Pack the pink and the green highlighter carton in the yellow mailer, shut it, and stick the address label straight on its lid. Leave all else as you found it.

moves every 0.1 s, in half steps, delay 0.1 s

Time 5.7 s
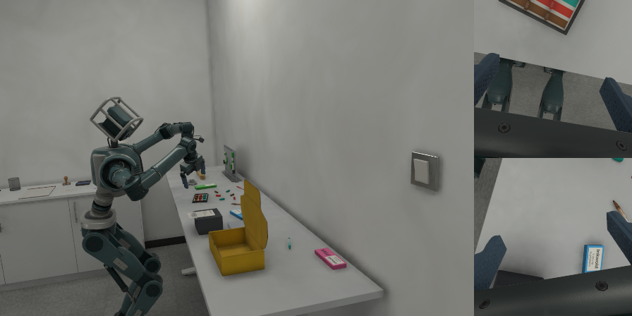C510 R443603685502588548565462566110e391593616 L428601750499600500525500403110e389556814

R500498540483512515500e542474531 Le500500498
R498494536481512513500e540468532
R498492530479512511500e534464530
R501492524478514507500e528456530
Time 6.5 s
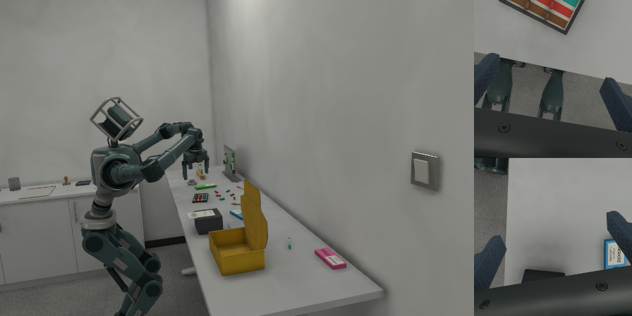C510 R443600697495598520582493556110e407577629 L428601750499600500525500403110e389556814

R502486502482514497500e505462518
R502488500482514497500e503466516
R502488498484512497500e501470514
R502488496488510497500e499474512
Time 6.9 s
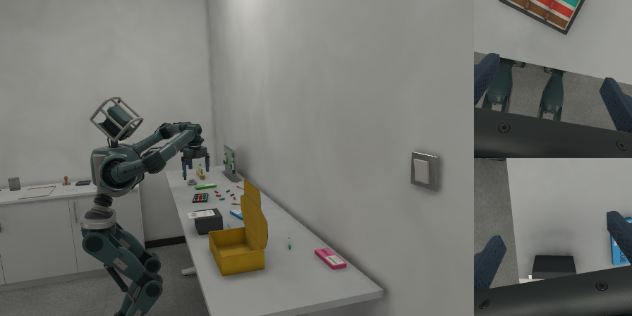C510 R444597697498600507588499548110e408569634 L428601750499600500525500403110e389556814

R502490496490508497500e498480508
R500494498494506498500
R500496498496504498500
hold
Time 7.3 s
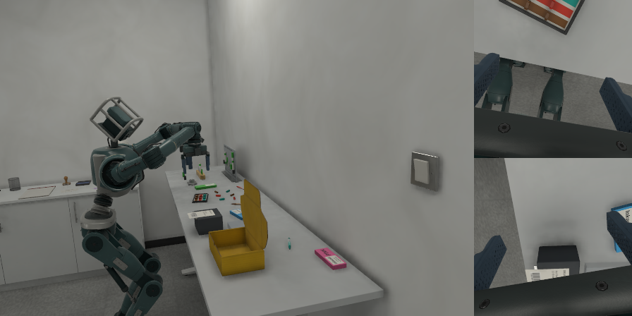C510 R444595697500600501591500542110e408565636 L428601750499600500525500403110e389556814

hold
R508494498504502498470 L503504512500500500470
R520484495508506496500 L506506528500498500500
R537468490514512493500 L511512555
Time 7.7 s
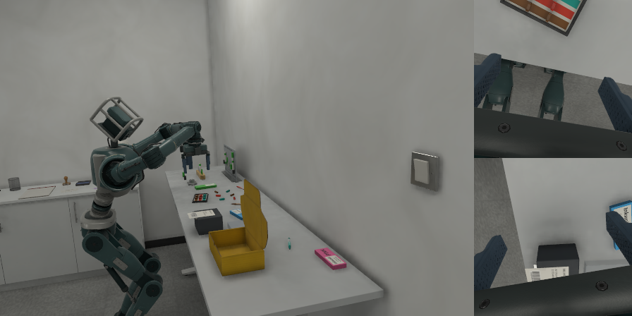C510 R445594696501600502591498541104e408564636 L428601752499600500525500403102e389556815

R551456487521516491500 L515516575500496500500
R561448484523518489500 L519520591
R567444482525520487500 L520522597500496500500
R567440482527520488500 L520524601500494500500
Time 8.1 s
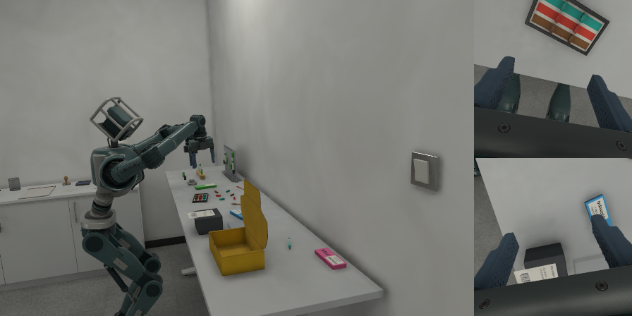C510 R457584693509598517595487528080e407564635 L432605769500600500528500404080e386559826

R567440480527520488500e496486504 L520522599502494500500
R565444482525520487500 L520522599502496500500
R557450483521518489500 L520522601500496500500e471516546
R543464489515512491500 L520524601500494500500e471516542
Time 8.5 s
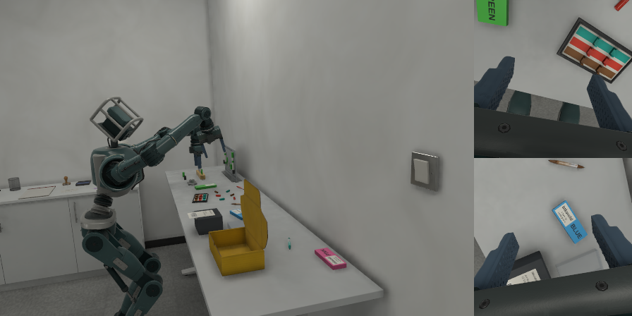C510 R471571689521592534596475510080e407562636 L436610791500600500531500405080e381565838

R527478492510508495500 L520528597e476522537
R512490495 L519540589502496500500e480526531
L517550579500496500500e484526525
R500500502500500498500 L512562561500496500500
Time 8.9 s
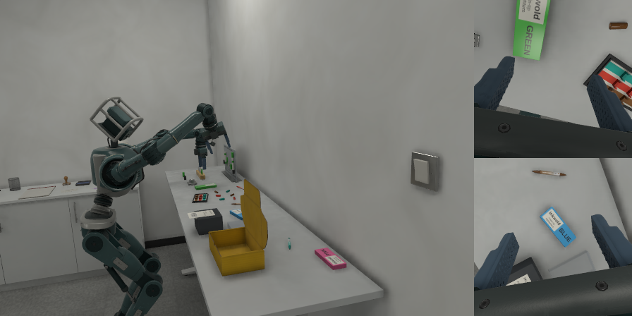C510 R476567687525589538596471503080e408560638 L441618811499600500535500406080e375569847

L509566543
L505554522
L501536510
L500516502
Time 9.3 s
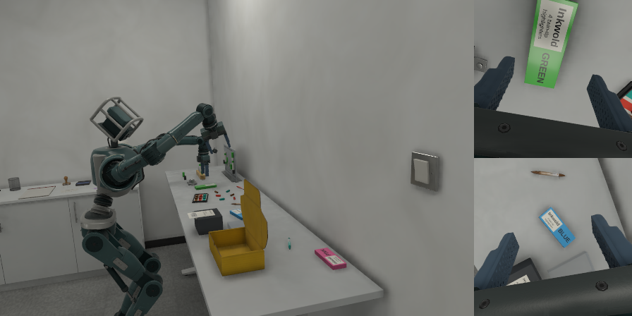C510 R476567688526589538596471503080e408561637 L443630819499600500536500407080e374576850

hold
hold
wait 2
L500512500500500498486
L498528502
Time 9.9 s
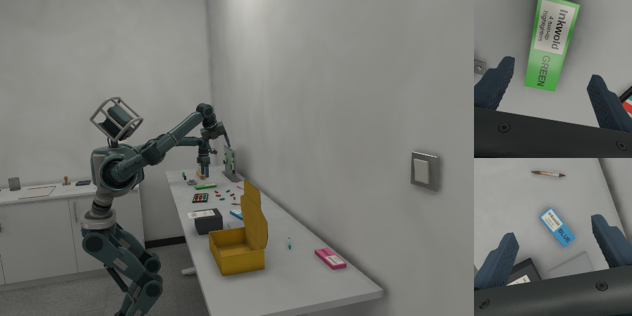C510 R476567688526589538596471503080e408561637 L443631819500600500536500407080e374577851

L496548504
L496562506
L496564506e500522504
L496554502
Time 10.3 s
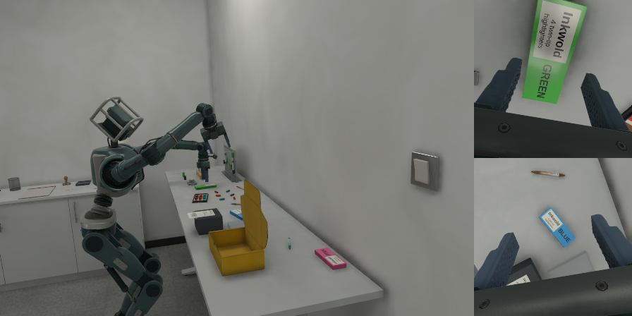C510 R476567687526589538596471503080e408561637 L442641820500600500536500407066e373581852

L498536500
L500520500
L500508502
hold
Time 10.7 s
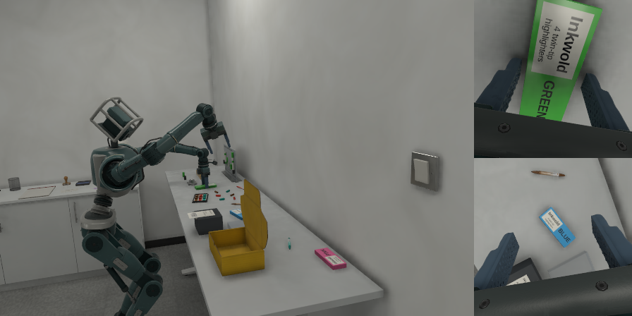C510 R476567687526589538596471503080e408561638 L442649820500600500536500407066e373584852

hold
L500500500500502502484
hold
L500500498500500500500
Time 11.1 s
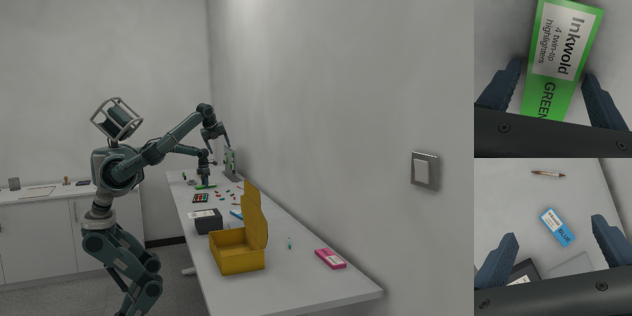C510 R476567688526589538596471503080e408561638 L441650821500600500535500406065e373585852

hold
L500500500
hold
hold
L500486500500502500500
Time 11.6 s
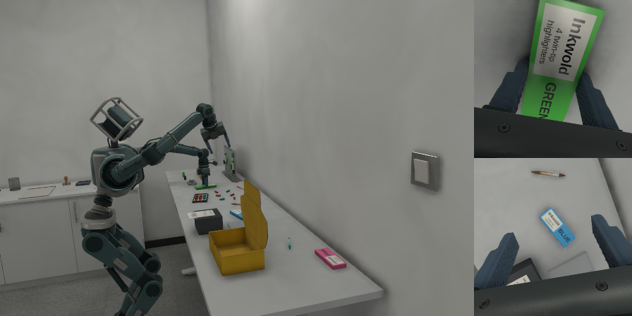C510 R476567688526589538596471503080e408561638 L441650820500600500535500406052e373585852

L500470500500506500500
L500446500500514500500
L498426502500520500500
L494422504500526500500e488464503
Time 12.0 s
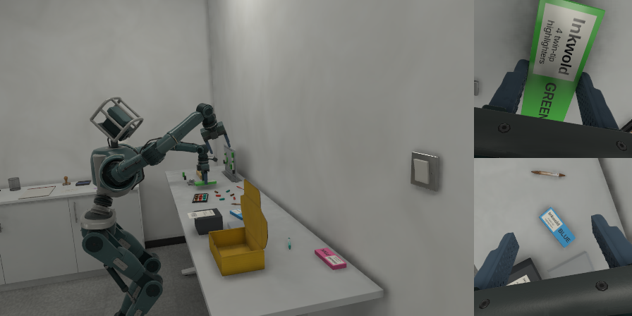C510 R476567688526589538596471503080e408561638 L441641821500600500528500404051e373582852

L490428505500530500500e488466503
L488442507500534500500e488476505
L485456509500536500500
L485466509500536500500
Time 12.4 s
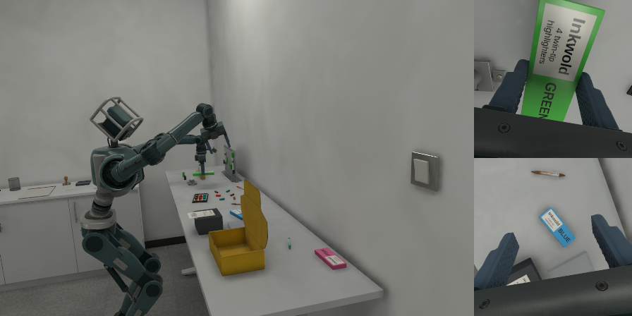C510 R476567687526589538596471503080e408561637 L439627822500600500505500400051e370576853

L483474509500536500500
L481480511500536500500
L483484511500536500500
L483486511502536502500
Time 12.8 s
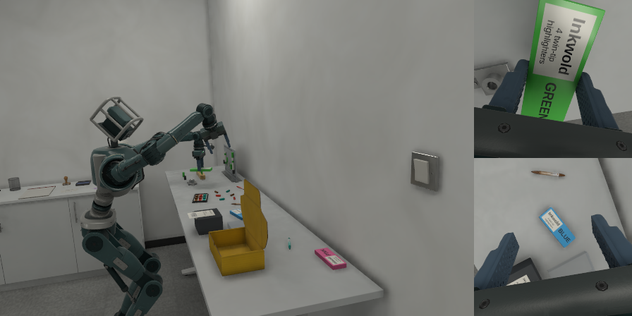C510 R476567688526589538596471503080e408561637 L435621824500600500477500403051e367574855

L481486511502536502500
L481488511500536500500
L481492513500536500500e481498511
L481494513500536500500e479494511
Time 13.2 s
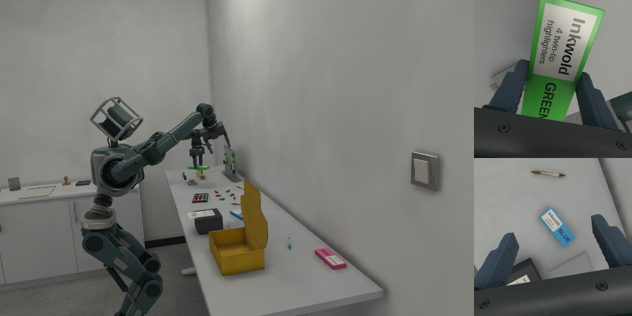C510 R476567687526589538596471503080e408561637 L431619827500600500451500413051e364574858

L481494511500536500500
L481494511500536500500
L481494511500536500500
L481494511500536500500
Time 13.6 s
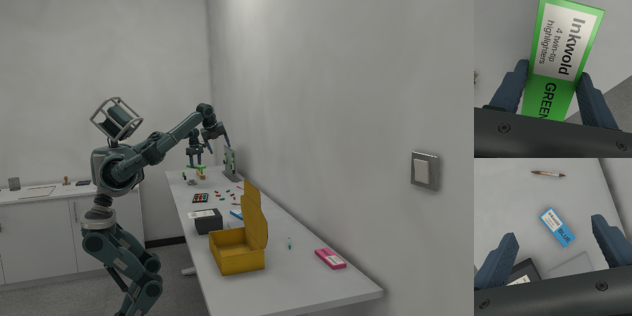C510 R476567688526589538596471503080e408561637 L427617829500600500429500429051e359574860

L481496513500536502500
L481496513500536502500
L481496511500536500500
L481496511500536500500
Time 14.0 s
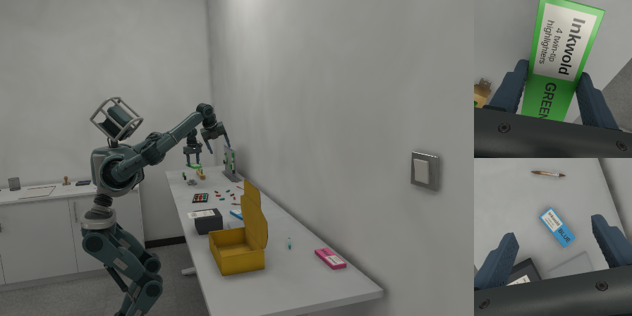C510 R476567688526589538596471503080e408561637 L423616832500600500412500452051e356575862

L481496511500534500500
L483498511500532500500
L483498509500530500500
L488498507500522500500e486498505
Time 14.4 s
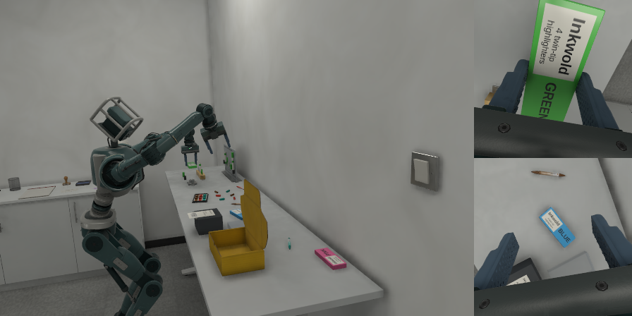C510 R476567688526589538596471503080e408561637 L419616834500600500403500476051e352576864

L494498506500514500500e492494502
L498498502
hold
hold
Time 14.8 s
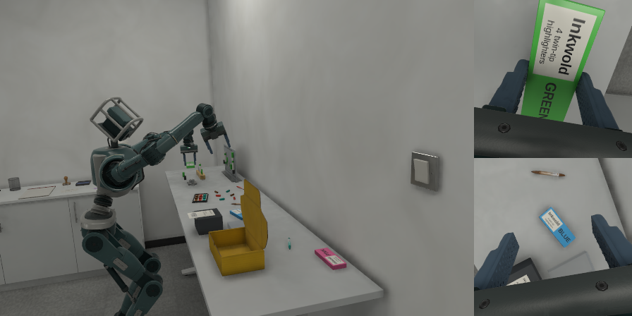C510 R476567687526589538596471503080e408561638 L418615835500600500401500485051e350576865

hold
B500498500
B500496501
R500500498 B500495501
B500493501
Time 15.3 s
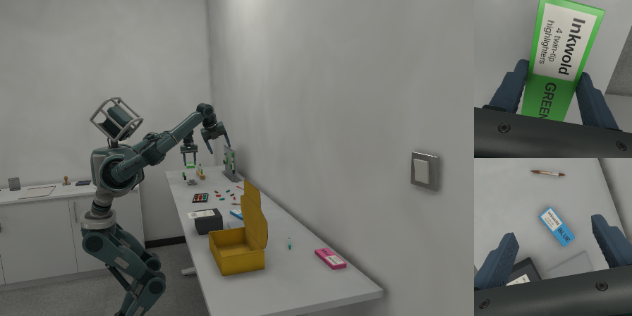C510 R477567687526589538596471503080e408561637 L418615834500600500401500484051e350576864

B500491501
B501489502
B501487502
B501485503
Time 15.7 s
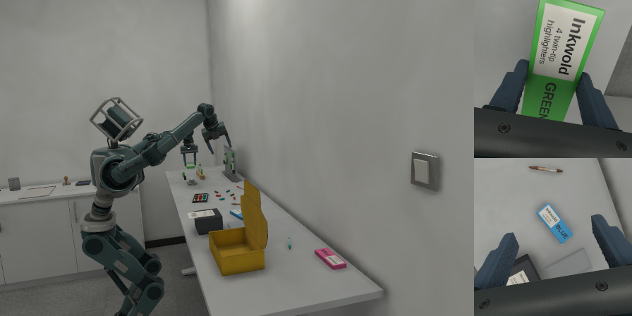C510 R478567683526589539596471504080e409561634 L419615831500600500401500484051e350576861

B500484503
B500483503
B500481503
B501479503
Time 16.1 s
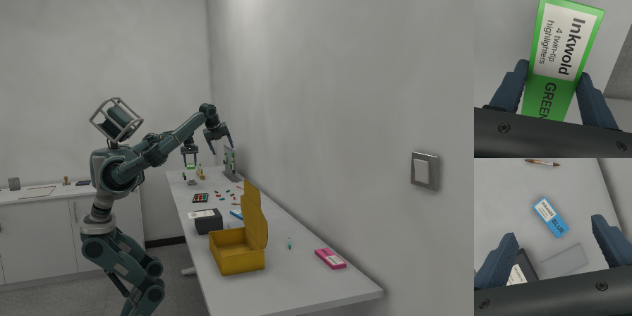C510 R480567678525589539595471504080e412561628 L420615825500600500401500483051e351576854

B501477504
B501476504
B501474504
B501473504
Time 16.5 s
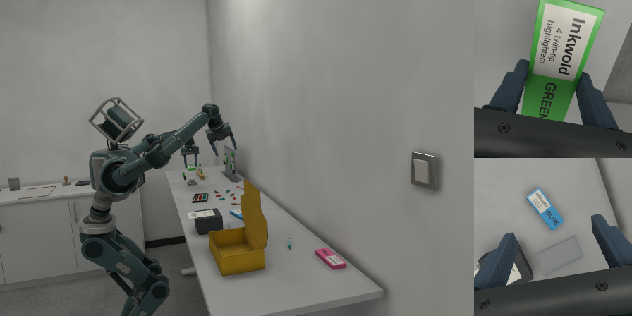C510 R484567670525589539595471505080e416561619 L422615816500600500402500482051e353576845

B501472505
B501471505
B501469505
B501468505
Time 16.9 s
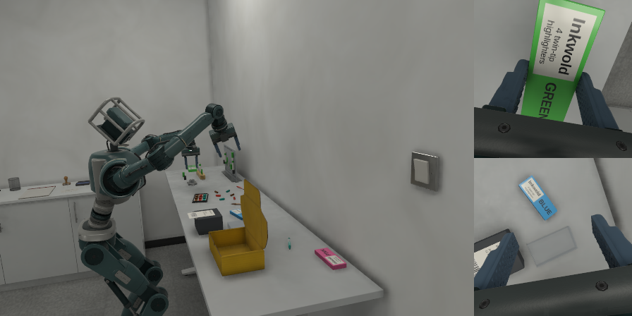C510 R489567660524589539595471507080e422561609 L424615805500600500402500480051e355576834

B501467506
B501466506
B501465506
B501464506
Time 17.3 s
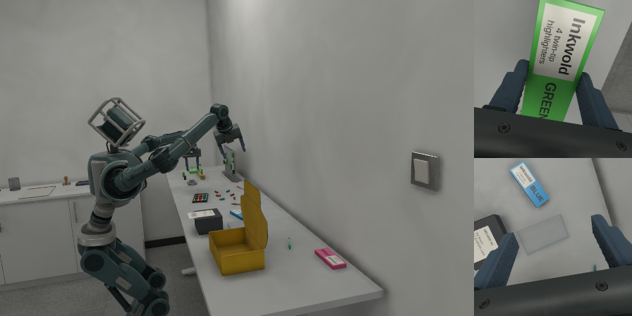C510 R494567649524589540595471509080e428561596 L427615793500600500402500479051e357576820

B502463506
B502462506
B501462506
B501461507
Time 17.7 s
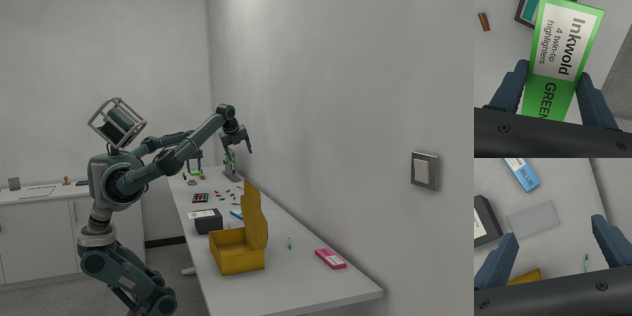C510 R501567636523589540595471510080e435561583 L431615779500600500403500477051e361576805

B501461507
B502461507
B502460506
B501460506
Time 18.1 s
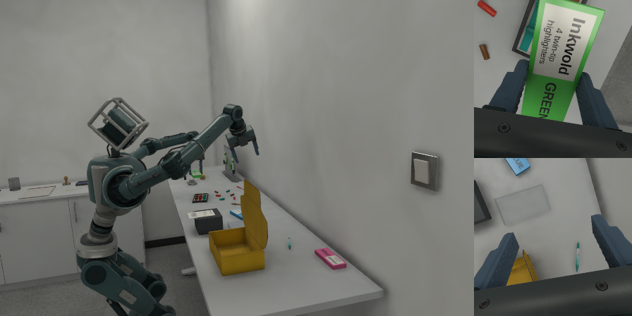C510 R508567623522589541595471512080e443561569 L435615765500600500403500475051e364576790

B501460507
B501460507
B502459507
B502459507
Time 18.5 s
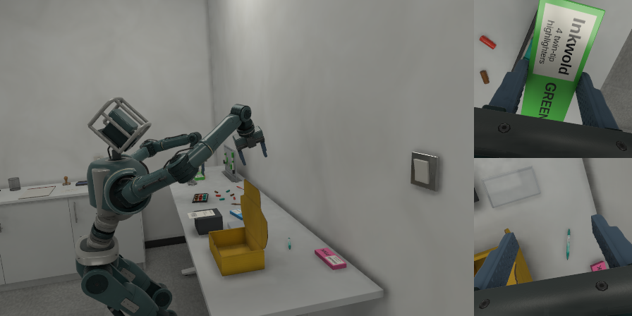C510 R515567610521589541595471514080e452561554 L440615750500600500404500473051e368576773

B502460507
B501460506
B501460506
B501461507
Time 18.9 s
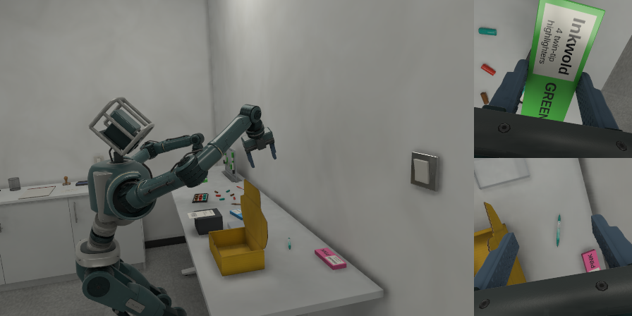C510 R523567597520589542594471516080e461561540 L445615735500600500404500471051e373576757

B501462507
B501462506
B502462506
B502463506
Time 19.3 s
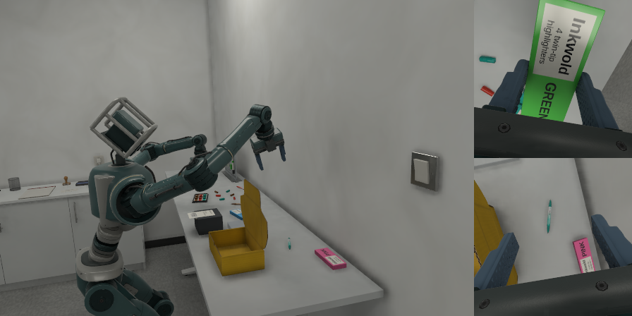C510 R531567585520589542594471518080e470561526 L450615721500600500405500469051e377576742

B501464506
B501465506
B501466506
B501468505
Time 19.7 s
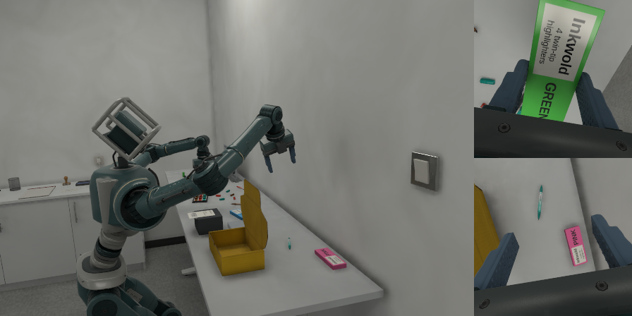C510 R538567573519589542594471520080e478561513 L455615709500600500406500467051e382576727

B501468505
B501469505
B501471505
B501472505
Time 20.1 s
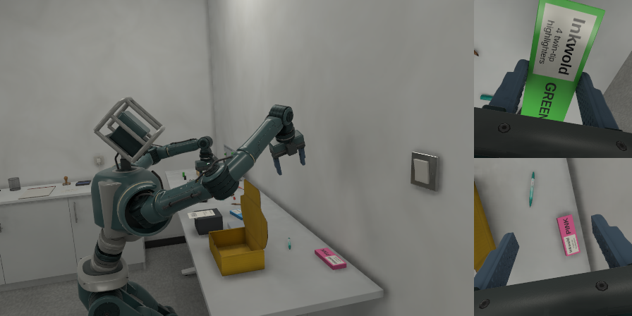C510 R545567563518589543593471521080e486561502 L459615697500600500406500466051e386576715

B501473505
B501475504
B501476504
B501477504
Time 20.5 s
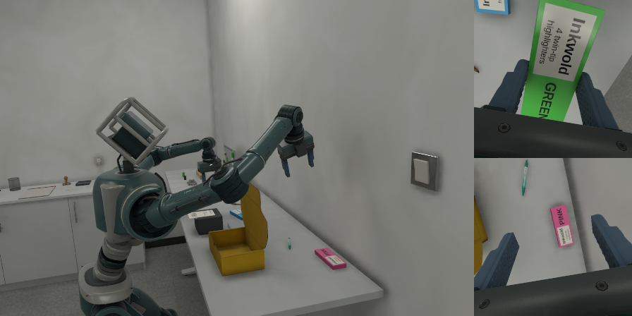C510 R550567555518589543593471522080e493561493 L463615688500600500407500464051e390576704

B501479503
B500481503
B500483503
B501484503
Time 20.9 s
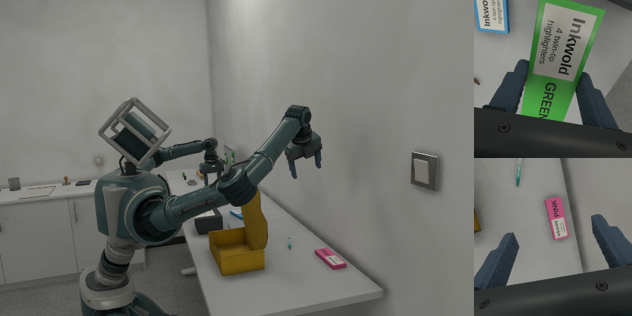C510 R555567549517589543593471524080e498561486 L466615681500600500407500463051e393576696

B501486502
B500488502
B500490502
B500491502
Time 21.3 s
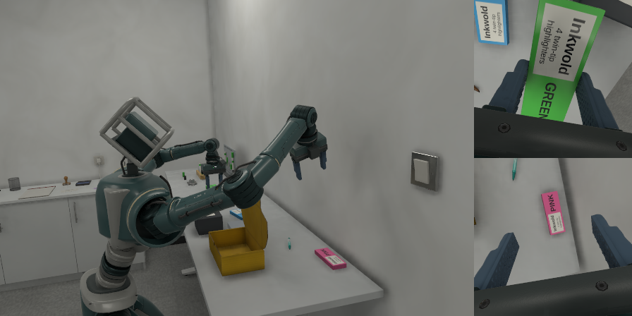C510 R558567545517589543593471524080e502561482 L468615676500600500407500463051e395576690

B500493501
B500495500
B500497500
hold
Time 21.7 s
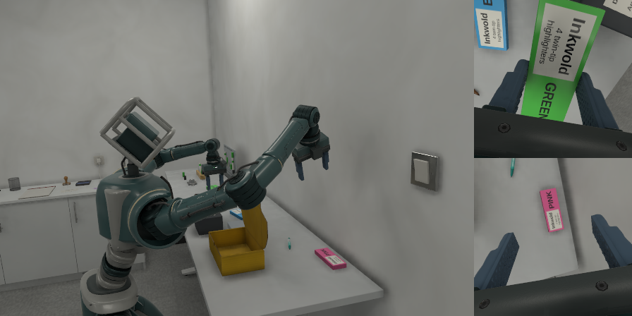C510 R559567543517589543592471524080e503561479 L469615674500600500407500463051e396576688

hold
R502512500500500502500
R506528500500500504500
R514550499498500506500
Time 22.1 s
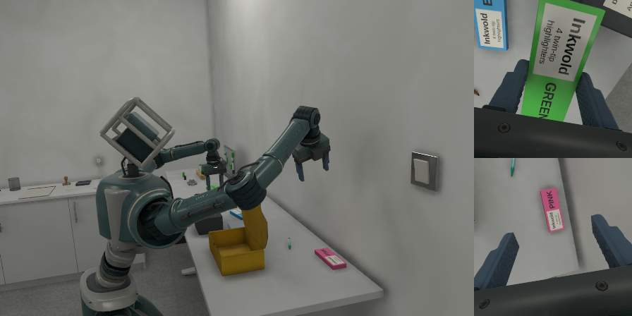C510 R560569543516589543593472524080e504561479 L469615674500600500407500462051e396576687

R520570499497500510500
R524586499497500512500
R524594499495500514500
R524596499495500514500
